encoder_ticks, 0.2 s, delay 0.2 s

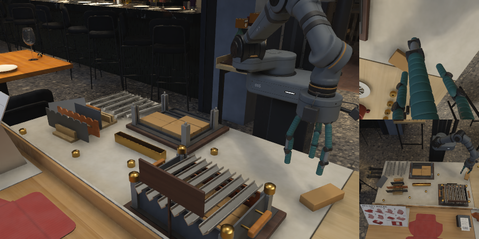R joints 21 -77 42 87 -17 60 68, 447 290 93, 1 -1 -100, -46 -89 0, 83. Torso joints 722. Base. Camera 1214 502 544, -68 -60 -41, -67 75 0
2289,1174,2529,3034,1856,2729,2816,83,722,0,0,2048

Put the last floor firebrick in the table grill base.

2202,1233,2611,2945,1858,2731,2781,83,722,0,0,2048
